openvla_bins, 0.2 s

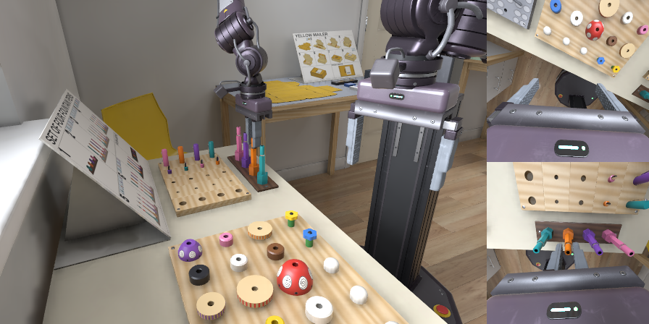R 28 -56 864, 3 91 41, -48 -35 80, 19. L 213 7 462, 4 91 42, -69 -28 67, 110. Camera 1133, -3 -91 -42

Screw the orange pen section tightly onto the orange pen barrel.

128 128 128 125 51 93 45 128 128 128 128 128 128 255
